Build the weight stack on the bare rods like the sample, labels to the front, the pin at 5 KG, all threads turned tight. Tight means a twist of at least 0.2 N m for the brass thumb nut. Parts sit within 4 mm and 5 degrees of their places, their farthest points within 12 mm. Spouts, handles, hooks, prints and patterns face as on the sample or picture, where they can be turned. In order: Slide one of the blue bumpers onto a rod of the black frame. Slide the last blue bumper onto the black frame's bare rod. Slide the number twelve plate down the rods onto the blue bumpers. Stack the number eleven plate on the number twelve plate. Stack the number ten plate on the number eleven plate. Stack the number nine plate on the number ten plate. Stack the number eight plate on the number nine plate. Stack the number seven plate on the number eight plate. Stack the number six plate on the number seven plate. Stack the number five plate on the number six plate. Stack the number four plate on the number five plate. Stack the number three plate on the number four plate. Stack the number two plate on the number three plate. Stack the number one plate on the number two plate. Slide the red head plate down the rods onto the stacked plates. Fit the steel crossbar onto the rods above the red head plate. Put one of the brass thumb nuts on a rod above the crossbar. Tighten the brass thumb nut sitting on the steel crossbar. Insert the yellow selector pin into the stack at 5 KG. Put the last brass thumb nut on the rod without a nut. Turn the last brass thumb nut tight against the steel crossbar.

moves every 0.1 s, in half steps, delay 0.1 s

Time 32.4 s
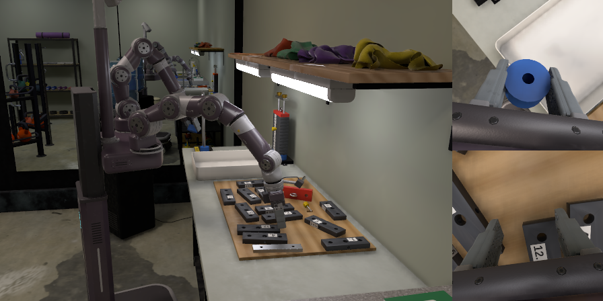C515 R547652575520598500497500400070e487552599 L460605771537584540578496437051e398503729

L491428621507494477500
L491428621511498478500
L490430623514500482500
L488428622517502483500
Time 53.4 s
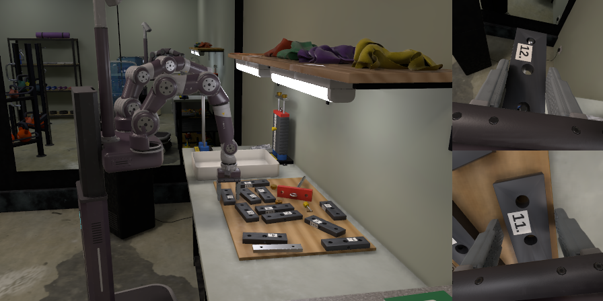C515 R502659648500600500401500489070e480537643 L468568851489550586599499513050e424525756

hold
hold
hold
R499498497500500500460 L498498495
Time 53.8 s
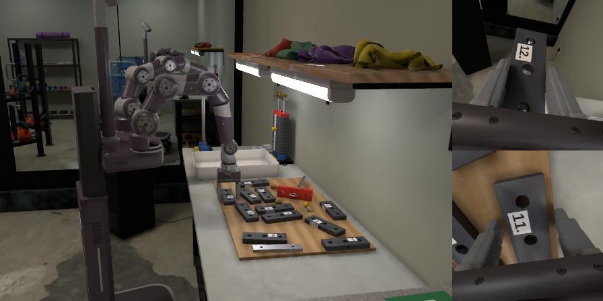C515 R502659648500600501401500489070e480537643 L468567850489550586599499513050e424525755

R499498497500500500460 L497504497
R499500497500500500460 L497516497
R499500497501500498490 L498528495
R499500497500500500490 L500554496
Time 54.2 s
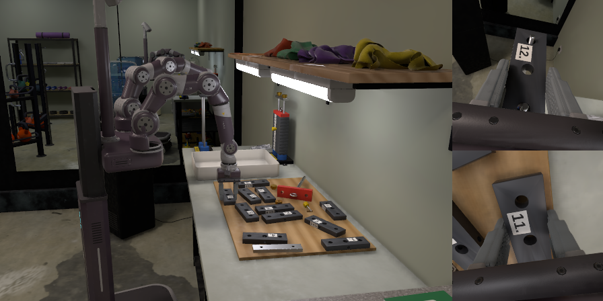C515 R502659648500600500401500489050e479537643 L468572850489550586599499513050e424526756

R499500497500500500490 L500578496
L500602496
R499496497 L498616493
R499476497 L498624493
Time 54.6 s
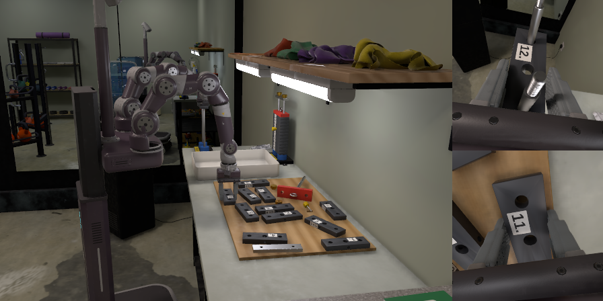C515 R502659648500600500401500489050e479536643 L469594851489550586599499513050e428537759

R499452497 L498624493
R501438498 L498622495503500499500
R500438500 L498622495
R501458498 L500618496
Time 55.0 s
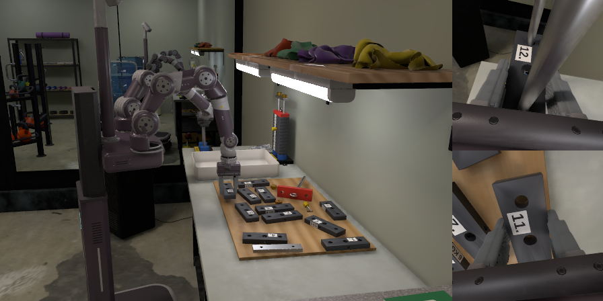C515 R502649648500600500401500489050e475528643 L469622851489550586599499513050e432554763

R501480498 L500610494
L500586494
L500558494
L500534494
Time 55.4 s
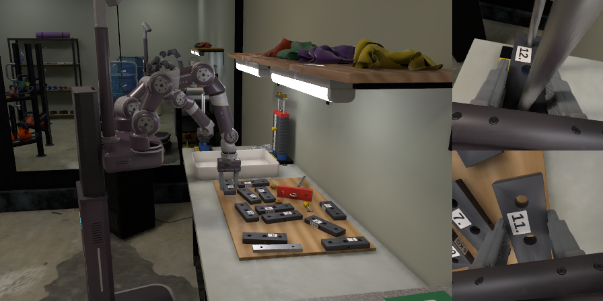C515 R503648648500600500401500489050e474527642 L469642851488549586599499514050e434570765

L498524493
L498508493
hold
L500498496
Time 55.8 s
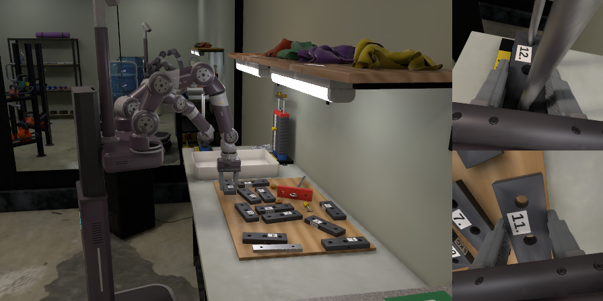C515 R502648648500600500401500489050e474527642 L469646850489548587599499513050e435574765

hold
L497492497502500501500
L497492497
hold
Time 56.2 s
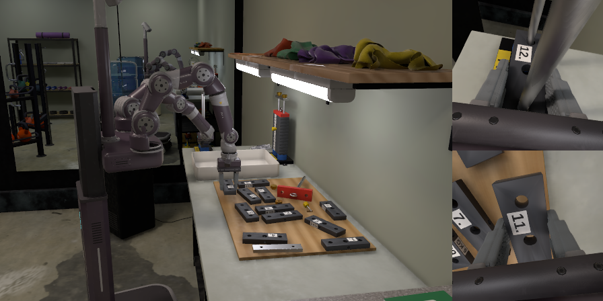C515 R503648648500600500401500489050e474527642 L469646850489548587599499513050e435574765

hold
L499492497501500498515
L499496497496500499500
R498492499503498499500
L497502492
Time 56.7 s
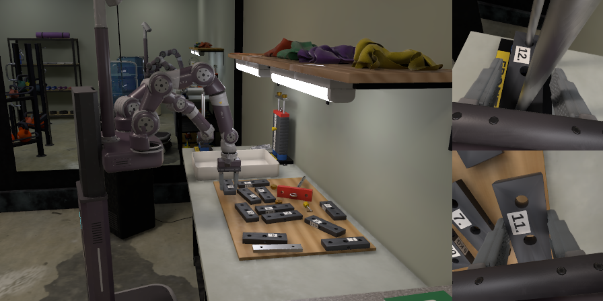C515 R502648648500600500401500489050e474527642 L469645850489550586599499513065e435573765

L501496477
L503488454
R497492501 L506478421
L505470395500502500519
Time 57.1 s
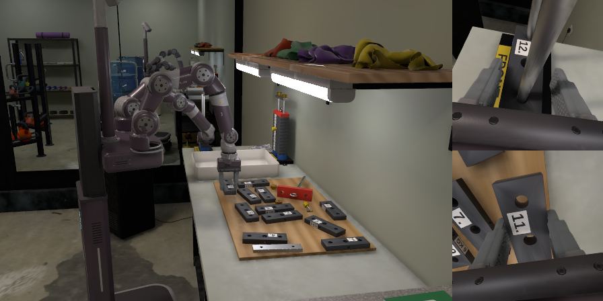C515 R503648648500600500401500488050e474527642 L470644843489550586599499513065e436568760

R498492499502498501500 L496466380502512501500
L483464375502522501500
L477462375500530500500
R496490500 L475462374499536502500
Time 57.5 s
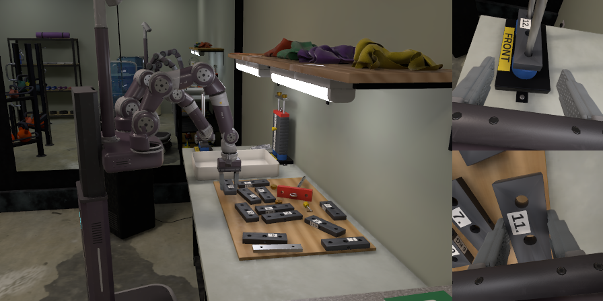C515 R503648648500600501401500487050e474527642 L470637818500549587600499501084e430553744

R497490503 L481462374499540502500
R498490506501496498500 L488462373499542502500
R496484520501482498500 L495462371499544502500
R495472539502464501500 L500462369499544502500
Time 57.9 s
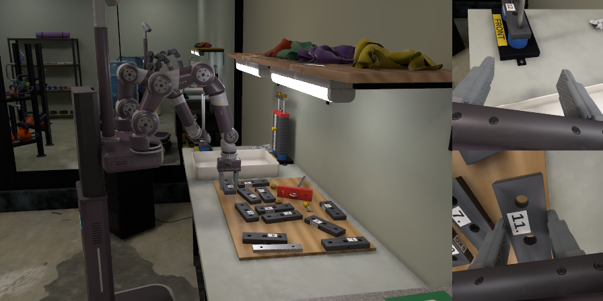C515 R502647649500600500401500485050e473527644 L467629790525549584596500471084e417540729

R494456569502438501500 L505462369500544500500
R492446596503414499500 L507462369498544499500
R492440613503400499500 L511464369497544501500
R492436617503394499500 L516464367499542502500
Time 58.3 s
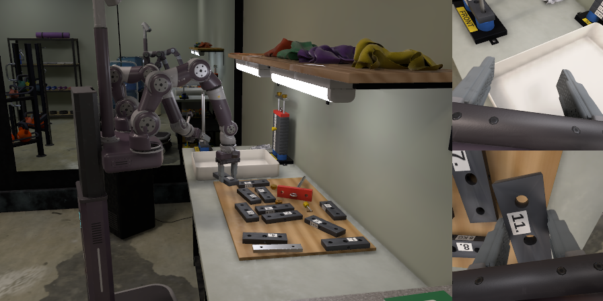C515 R501639665500600500422500438050e467522653 L469621762550549571582500442084e410529719

R492434617504392500500 L519466366499540502500
R490434617504392500500 L520468364499538502500
R492438613503396499500 L522470363498538499500
R492444602502406501500 L522470363498536499500
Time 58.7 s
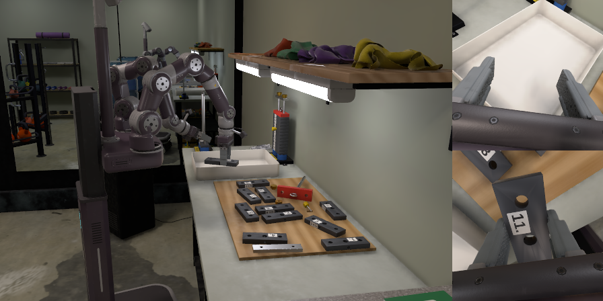C515 R499628687500600500480500402050e461518661 L473615737566549557565500424084e408523712

R494454579502428501500 L524472363499532502500
R496466554502450501500 L526480368499530502500
R498480527502474501500 L541500398499524502500
R497490507502492501500 L556520436498518499500
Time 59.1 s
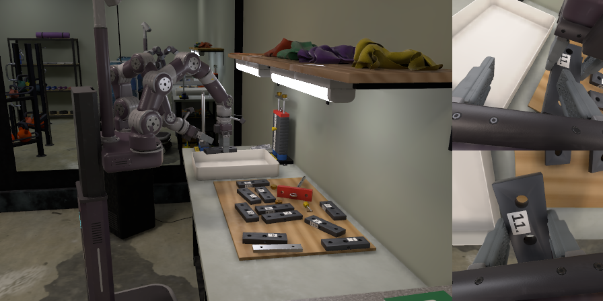C515 R497619705500600500537500407050e458518668 L480609707578550538544500410084e408521702

L553530474498510499500
R498492499 L539528498
L519516507
L502506505500502500500
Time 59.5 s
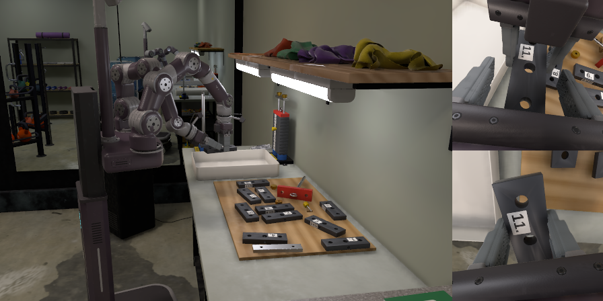C515 R498619705500600501538501408050e458518668 L490615702580550534539500408084e414527701

L496498500
R496492499499500502500 L496498499
hold
hold
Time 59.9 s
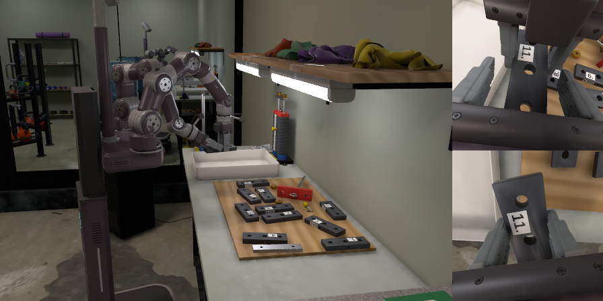C515 R497619705499600500538501408050e458518668 L490615702580550533538500408084e414527701

hold
hold
R496492500 L496498500
R495492502
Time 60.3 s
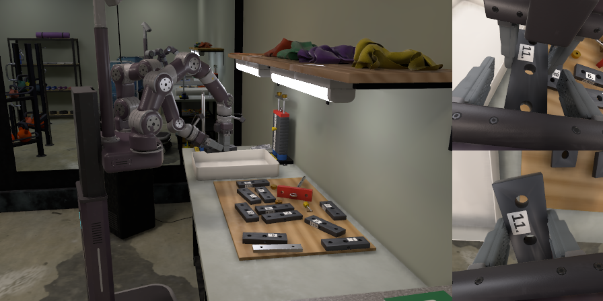C515 R498619705499600500538501408050e458518668 L490616702580550533538500408084e414527701

R496492500 L497498501
hold
hold
hold
Re496508499 L501502498499500502482e497506503
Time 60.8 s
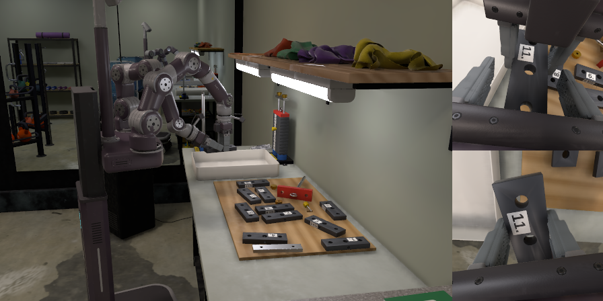C515 R497619705499600500538501408050e458518668 L490616703580550533538500408084e414527701

L504504495499500502460
L501502496499500502460
L498500499500502500490
L498500499500502500490
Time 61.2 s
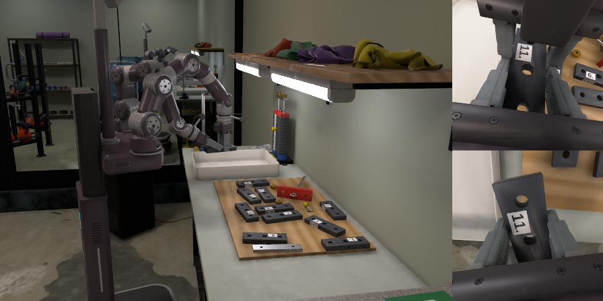C515 R497619705499600500538501408050e458519668 L491616702579551533538500407050e414528701

L498500499500500500490
hold
hold
R496496500500500500520
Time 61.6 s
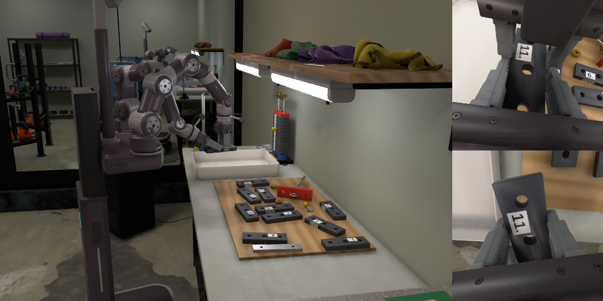C515 R497619705499600500538501408050e458519668 L491616702580551532538500407050e414528701

hold
hold
hold
hold
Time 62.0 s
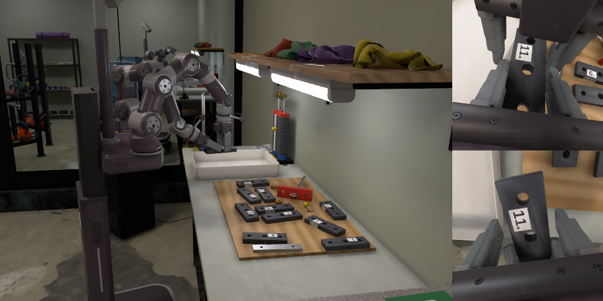C515 R497618705499600501538501408070e457519668 L491617702579552532538500407050e414528701

R496498499
R502486501 L496492500
R509466504 L494490500
R518450492498506499500 L488484504501498498500
R524440467498514499500 L478474511501496496500
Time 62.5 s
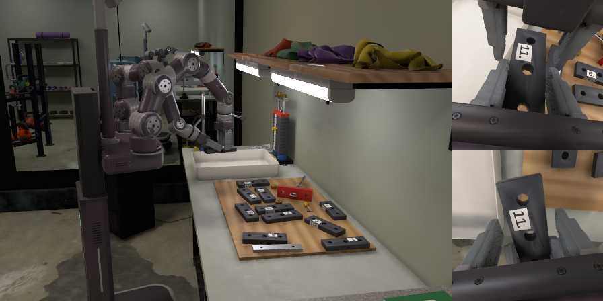C515 R499614706499600500538501407070e457517667 L491617702579552532538500407050e414527702

R519454430500526500500e497488480 L473462536502490494500e481470514
R510484394500536500500e497492471 L472450575505482493500e491456522
R501508373500542500500 L472438607506476491500
R497514366501546498500 L473432623506472491500
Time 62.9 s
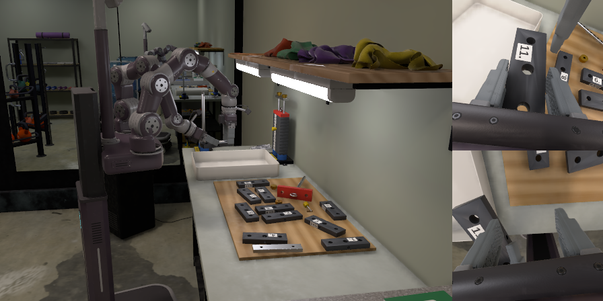C515 R503608689499600500518500402070e455512655 L486609713577550540546501411050e410519707

R497516366498546499500 L471430626506468491500
R497516367498544499500 L471428626507464492500
R499516366498544499500 L469426626507464492500
R497516366497544501500 L468424623507462492500
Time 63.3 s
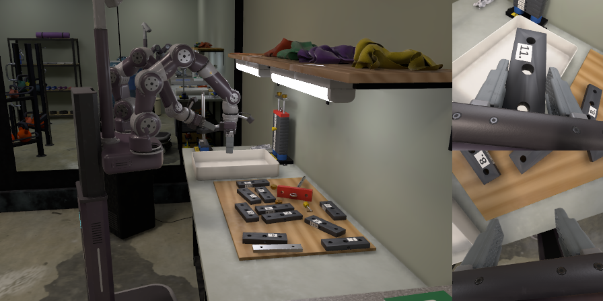C515 R504611661500600501485501401070e454510642 L480596740567546558565501424050e402512716

R497518366497544501500 L467424620507460494500
R499518366496546499500 L465426620506460496500
R499516366496546499500 L467424620504458495500
R499516368496544500500 L467422620503456497500
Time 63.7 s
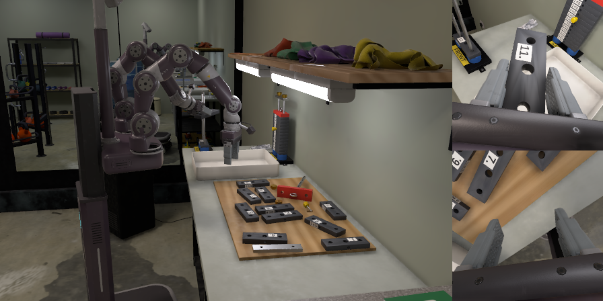C515 R505615633500600501453501412070e455510631 L473581766549543576584501445050e397506721

R499518366497544501500 L471422617503456499500
R499518366498544499500 L475422617501454498500
R499516368496544499500 L482422616501454498500
R498516376496542500500 L488424616498456499500
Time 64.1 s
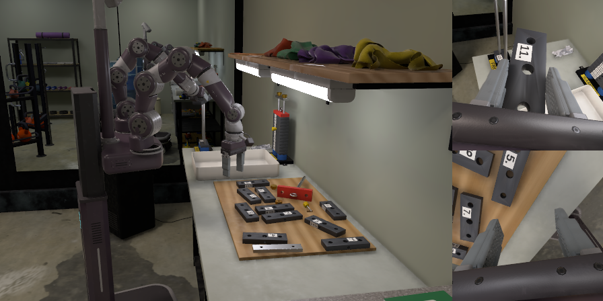C515 R506619605500600501428501431070e459514618 L468567791522544587597501475050e401503726

R498514398497534501500 L502428615496458499500
R500510425498524499500 L517432614494460498500
R499506454496514499500 L520444618496468499500
L514460626499480497500
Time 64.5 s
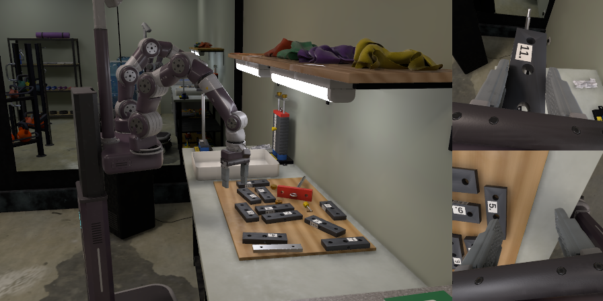C515 R506621586500600501415500448070e461518610 L468555813497549587600501503050e412505734

R495498496498502499500 L500478629501490498500
L489488625503496499500
L485494604
L488494573
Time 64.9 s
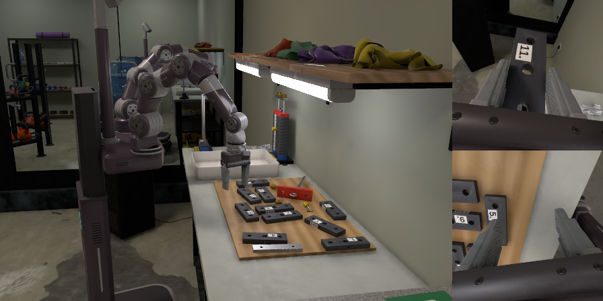C515 R506621584500600500413500450070e461518609 L469551843488552585599501513050e422515752

L493492540
L497490514
hold
hold
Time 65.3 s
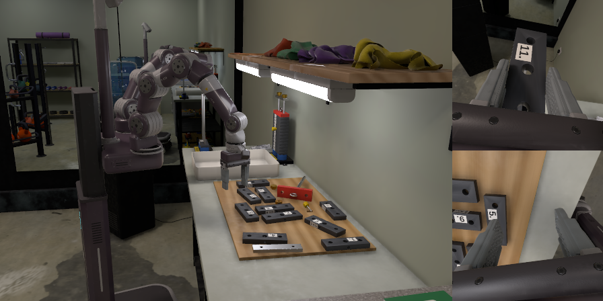C515 R506621584500600500413500450070e461518609 L468552851489551585599500513050e423517755

hold
L496492499
hold
R501500498 L497492497504500500500
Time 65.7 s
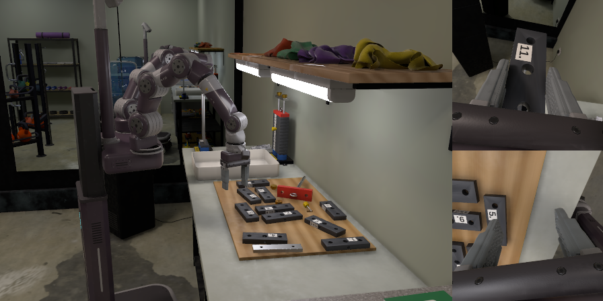C515 R506621584500600500413500450070e461518609 L468551851489551585599500513050e423517755

hold
hold
Le505492504
hold
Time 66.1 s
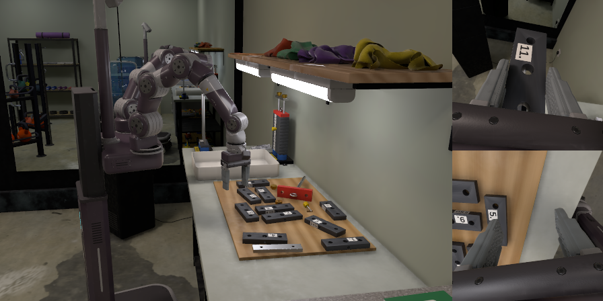C515 R507622584500600500413500450070e461518609 L468551851489550586599500513050e423516755

L497498497
L497516497
L497534497
L497548497
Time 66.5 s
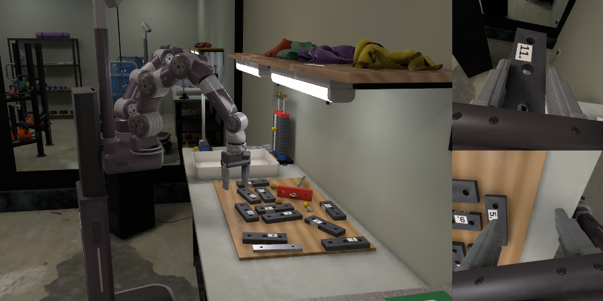C515 R507622584500600500413500450070e461518609 L468556851489550586599500513050e423517755

L497552497
L497546497
L497536497
L497516497
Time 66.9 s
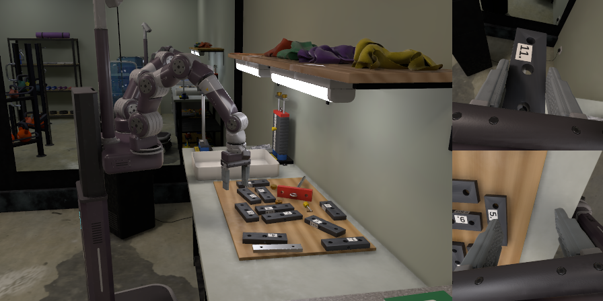C515 R507622584500600500413500450070e461518609 L468567851489550586599500513050e425520757

L498500495
hold
hold
L497492497
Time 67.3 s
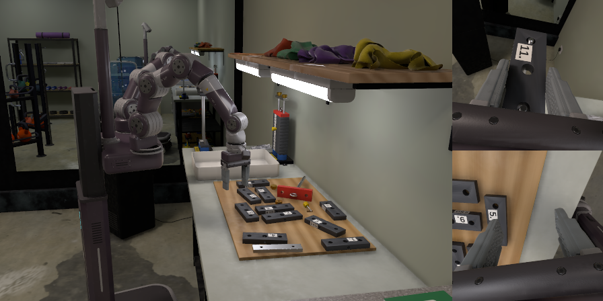C515 R507622584500600500413500450070e461518609 L468568851489550586599500513050e425520757

hold
hold
L497490497
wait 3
L498500495
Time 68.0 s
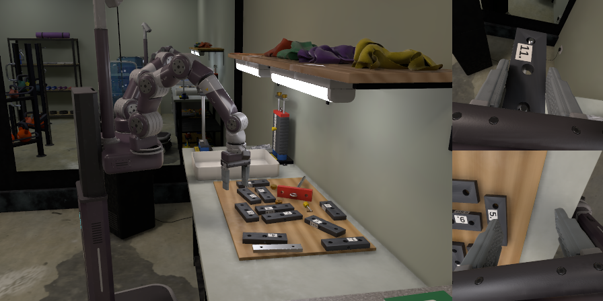C515 R507622584500600500413500450070e461518609 L468568851489550586599500513050e425520757

L498512495
L498530495
L499550497
L499582497
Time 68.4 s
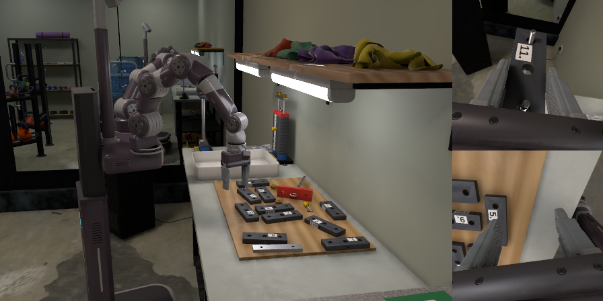C515 R506622584500600500413500450070e461518609 L468575850489550586599500513050e426523758

L499608497
L500624496
L498628495
L498630495
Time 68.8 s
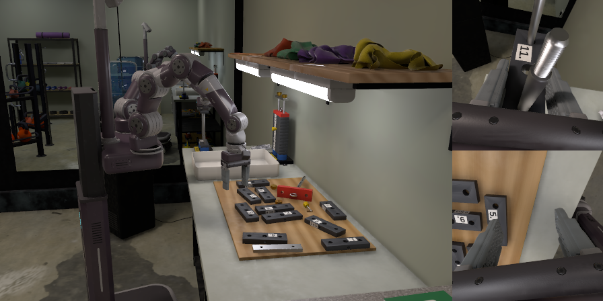C515 R507622584500600500413500450070e461518609 L469598851489550586599500513050e430531761

L500628496
L500624494
L500614494
L500592494
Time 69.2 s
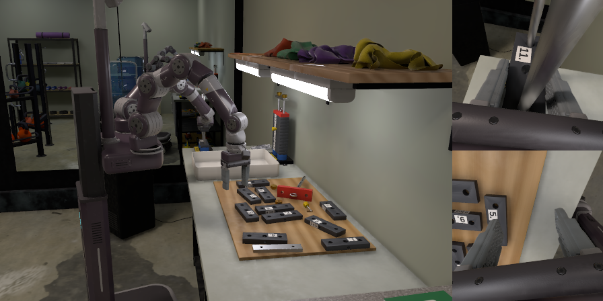C515 R506622584500600500413500450070e461518609 L469629851488550586599500513050e437554767

L500566494
L500542494
L500526494
L500510494
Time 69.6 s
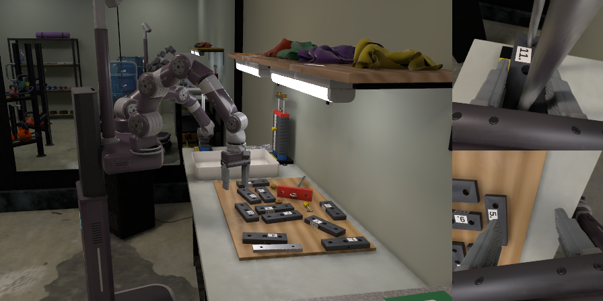C515 R506621584500600500413500450070e461518609 L469640851488549586599500513050e438563768

L500506496
hold
L499500497498500499500
hold
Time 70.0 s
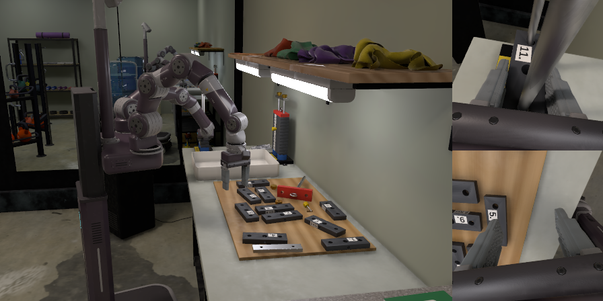C515 R506622584500600500413500450070e462518609 L469641850489549587599500513050e438565768

hold
L499496497502500501500
hold
hold
hold
L499494497502500501500
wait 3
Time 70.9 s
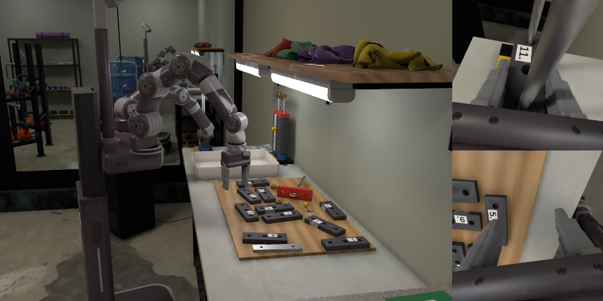C515 R506622584500600500413500450070e462518609 L469641850489548587599499513050e438564768

L499494497502500501515
L498498499498500499500
L498500499496500500500
L498502499
L498500499
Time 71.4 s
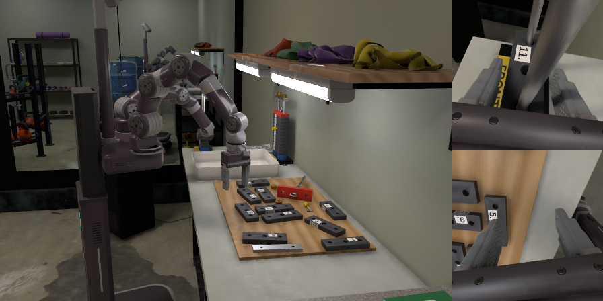C515 R506622584500600500413500450070e462518609 L469641850489550586599499513065e438564768

hold
hold
L500494485
L502488462
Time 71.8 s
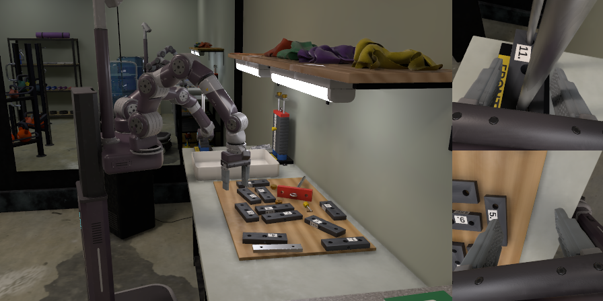C515 R507622584500600500413500450070e462518609 L469641849489550586599500513065e439563767

L506480431
L509474402500500500519
L513466380500510500500
L514462372500524500500
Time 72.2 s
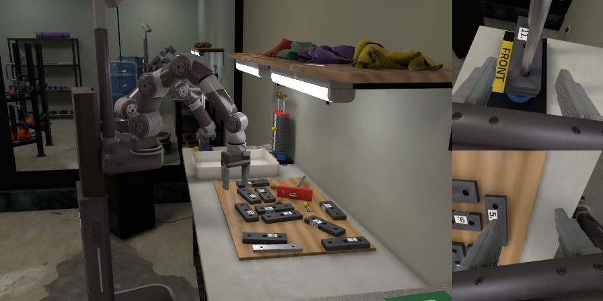C515 R507622584500600500413500450070e461518609 L472636830492550586600499510084e440553756

L515458370500536500500
L513458370499542502500
L514460368499544502500
L512462367497544501500
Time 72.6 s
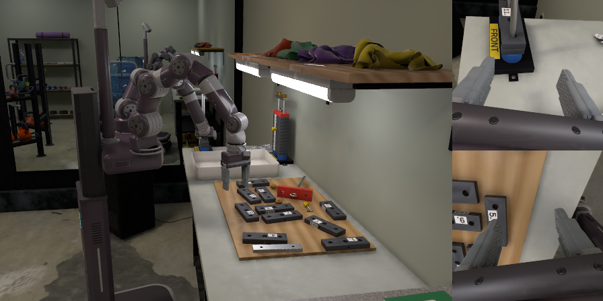C515 R506622584500600500413500450070e462518609 L476627802517549585598500480084e435539740

L512464367498542499500
L508464366500542500500
L506464365500540500500
L505466364500538500500
